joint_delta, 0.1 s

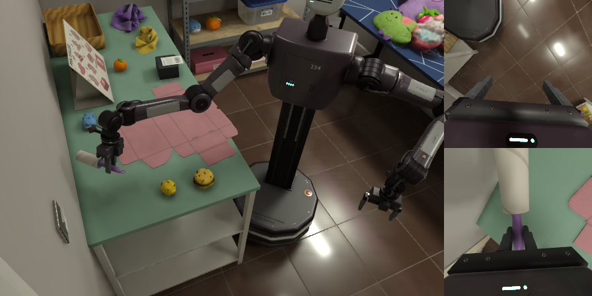R joints 46 28 38 46 -29 -83 -107, 609 -597 903, 32 1 -95, -95 -1 -32, 21. L joints -20 83 -6 109 -67 -14 105, 325 426 809, 0 0 -100, 0 100 0, 110. Torso joints 745. Base. Camera 1267 84 2015, -63 -22 -75, -37 93 4

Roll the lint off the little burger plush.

R495513516540427502614479 L502498498498499499498500 B500500500
